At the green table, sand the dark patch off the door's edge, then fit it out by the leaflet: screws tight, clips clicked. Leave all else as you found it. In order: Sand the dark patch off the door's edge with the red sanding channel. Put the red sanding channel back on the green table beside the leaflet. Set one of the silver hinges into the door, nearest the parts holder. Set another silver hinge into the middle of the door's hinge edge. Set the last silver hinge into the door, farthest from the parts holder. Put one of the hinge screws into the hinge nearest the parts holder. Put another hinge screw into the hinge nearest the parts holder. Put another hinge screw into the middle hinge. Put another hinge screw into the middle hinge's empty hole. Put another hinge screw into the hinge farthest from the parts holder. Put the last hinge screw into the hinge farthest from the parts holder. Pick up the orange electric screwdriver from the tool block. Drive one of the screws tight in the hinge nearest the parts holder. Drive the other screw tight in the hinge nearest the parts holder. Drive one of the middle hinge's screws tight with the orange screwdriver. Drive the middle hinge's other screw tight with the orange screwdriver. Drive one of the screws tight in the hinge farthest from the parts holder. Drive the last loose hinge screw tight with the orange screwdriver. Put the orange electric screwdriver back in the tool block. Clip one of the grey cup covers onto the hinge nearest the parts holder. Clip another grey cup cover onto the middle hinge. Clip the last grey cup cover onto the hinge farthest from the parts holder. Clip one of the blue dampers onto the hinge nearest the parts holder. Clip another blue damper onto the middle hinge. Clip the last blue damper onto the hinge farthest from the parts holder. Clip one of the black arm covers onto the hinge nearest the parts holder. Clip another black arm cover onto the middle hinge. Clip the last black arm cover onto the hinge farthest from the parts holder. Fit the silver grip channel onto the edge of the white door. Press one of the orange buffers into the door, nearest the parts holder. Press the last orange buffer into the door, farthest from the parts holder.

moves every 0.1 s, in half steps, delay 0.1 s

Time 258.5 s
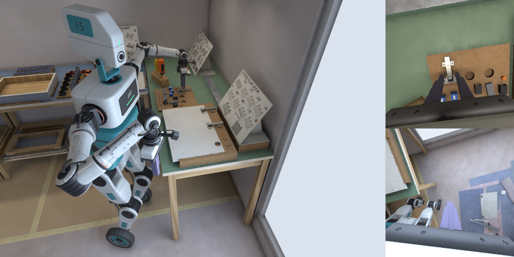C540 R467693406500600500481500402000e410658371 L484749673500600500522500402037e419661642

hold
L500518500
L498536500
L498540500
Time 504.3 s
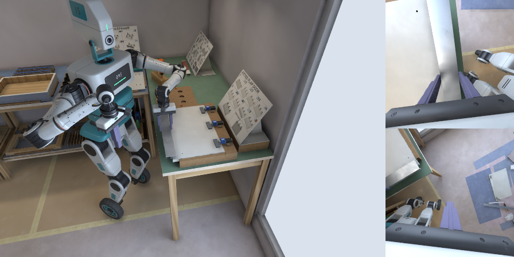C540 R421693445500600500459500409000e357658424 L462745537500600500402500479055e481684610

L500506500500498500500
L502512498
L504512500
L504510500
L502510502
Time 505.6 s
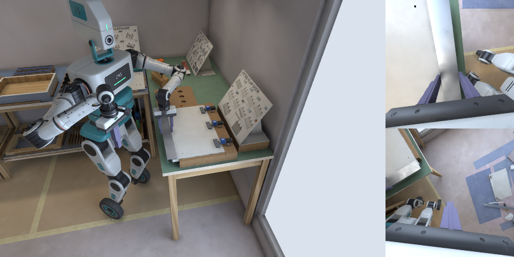C540 R421693445500600500459500409000e357658424 L463750537500600500402500478055e480687610

hold
hold
hold
hold
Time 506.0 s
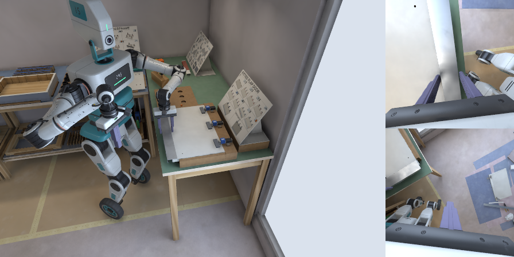C540 R421693445500600500459500409000e357658424 L463750537500600500403500478066e480687610

hold
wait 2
L500484500
L502472500
L512476503
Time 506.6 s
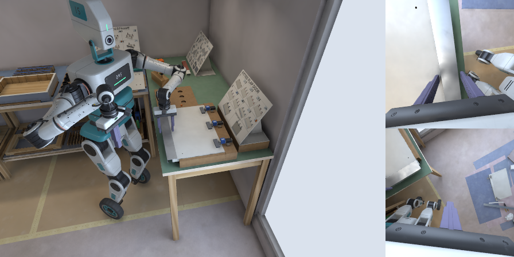C540 R421693445500600500459500409000e357658424 L463746537500600500402500478066e481685610

L523488504
L518498502
L506500501
hold
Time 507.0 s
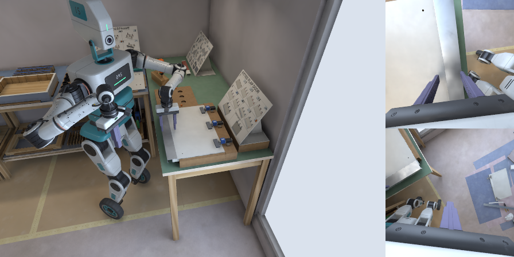C540 R421693445500600500459500409000e357658424 L466745538500600500403500478066e481684611

L498500500500502500460
L500500500500502500460
L500500500500500500460
L500500500500498500460
L500500500500500500465
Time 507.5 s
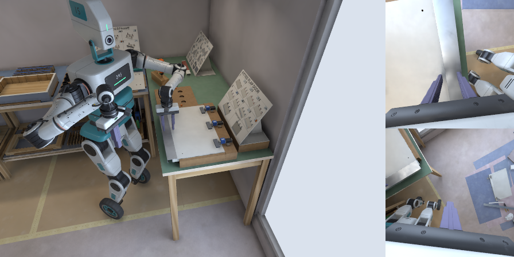C540 R421693445500600500459500409000e357658424 L466745538500600500402500478026e481684611

hold
hold
hold
hold
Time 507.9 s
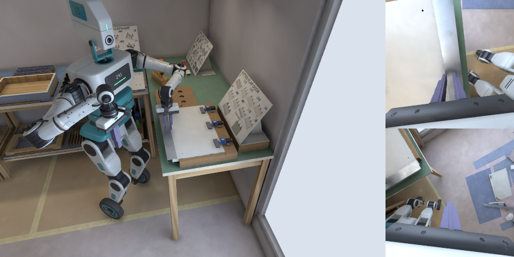C540 R421693445500600500459500409000e357658424 L466745538500600500402500478000e481684611

hold
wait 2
L500510500
L500518500
L500520500
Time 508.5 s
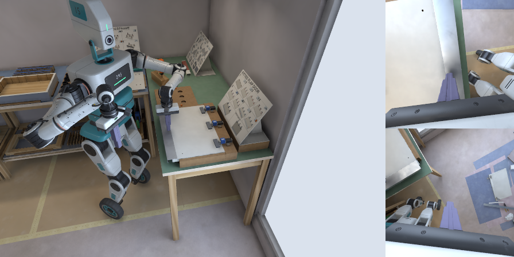C540 R421693445500600500459500409000e357658424 L466747538499600500402500478000e481685611

L500520500
L500520500
L500524500
L500532500
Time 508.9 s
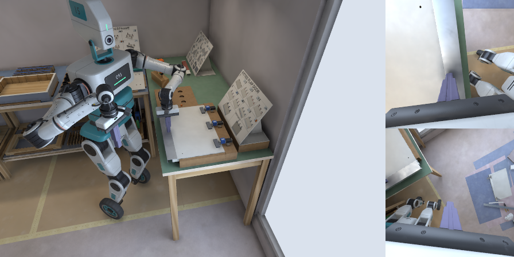C540 R420692445500600500459500409000e357658424 L466749538500600500402500478000e480686611

L500540500
hold
hold
hold
L500522500
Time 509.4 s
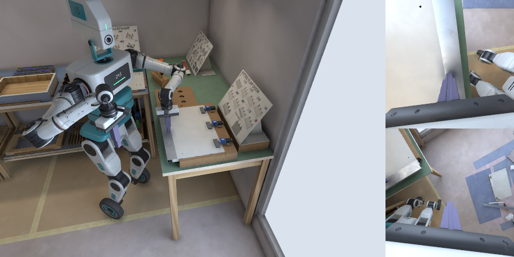C540 R420692445500600500459500409000e356658424 L466749538500600500402500478000e480686611

L500504500
L500482500
L500458502500498500528
L502446518500490498500
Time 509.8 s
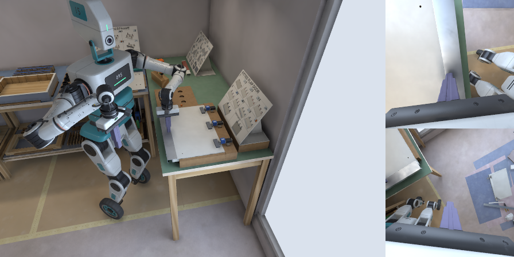C540 R421693445500600500459500409000e357658424 L466746538499600500402499478000e481684611

L506454538500480500500
L512474553500472500500
L511492563500466500500
L511500565500464500500
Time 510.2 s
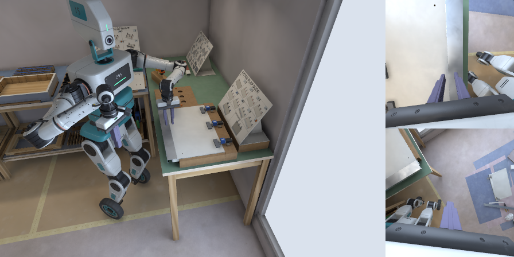C540 R421692445500600500459500409000e357658424 L468738547500600500408500462028e481681622

L513502565500466500500
L513502565502466502500
L511502567502464502500
L511502567500464500500
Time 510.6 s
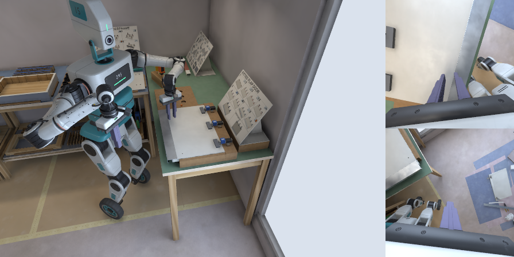C540 R421692445500600500459500409000e357658424 L471738562500600500421500438028e477680638

L511502565500466500500
L511502565502466500500
L513504565502466500500
L513506565500466500500
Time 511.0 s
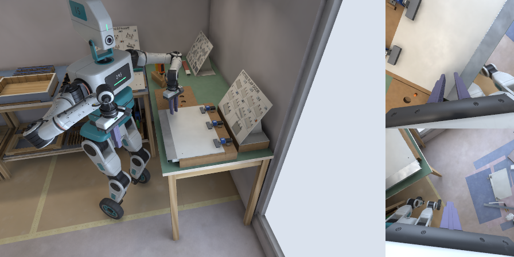C540 R421693445500600500459500409000e357658424 L473739576500600500441500419028e470678653

L513506565500464500500
L511506565502464500500
L511506565502466500500
L511508565500466500500
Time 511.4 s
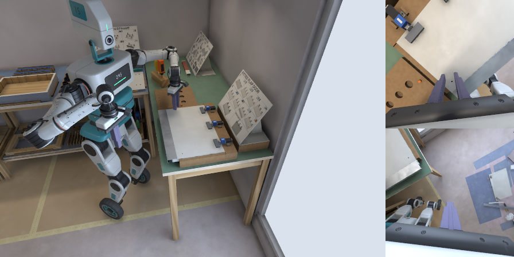C540 R421693445500600500459500409000e357658424 L476740591500600500466500406028e460674666

L511510567500466500500
L513510567500466500500
L513510565500464500500
L511510565502464500500
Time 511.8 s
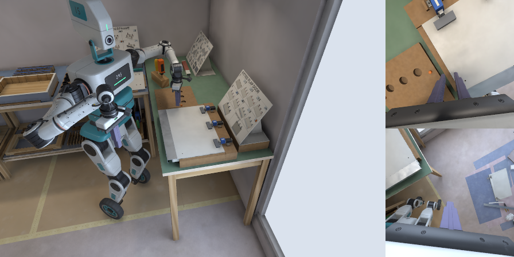C540 R421693445500600500459500409000e357658424 L479742606500600500492500400028e449668676

L511510565502466500500
L510516557500470500500
L509524547500476500500
L507528529500484500500
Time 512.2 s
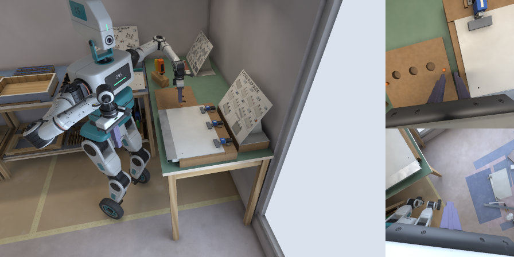C540 R421693445500600500459500409000e357658424 L481745619500600500517500401028e440663681

L503528512
L500518504
hold
hold
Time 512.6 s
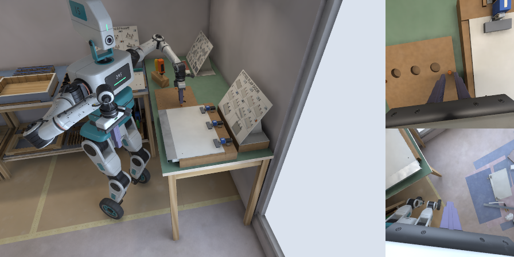C540 R421693445500600500459500409000e357658424 L482750622500600500521500402028e440663681

hold
hold
hold
L502500498
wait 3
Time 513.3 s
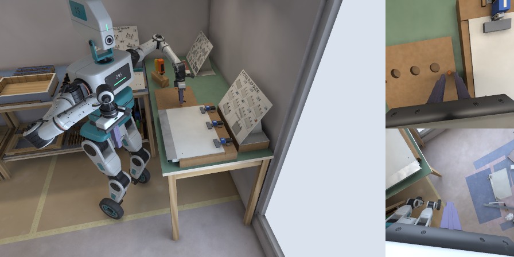C540 R421693445500600500459500409000e357658424 L482750622500600500521500402028e440663681

L500518500
L500536500
L500540500
L498534502
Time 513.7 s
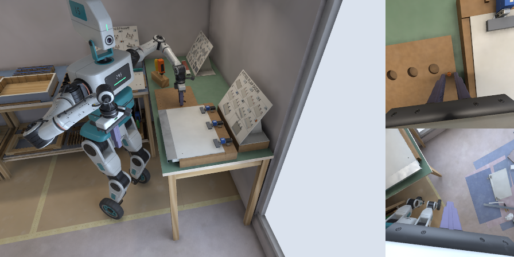C540 R421693445500600500459500409000e357658424 L482756622500600500521500402028e442664680

L500518502500498500500
hold
hold
L500500500500500500472
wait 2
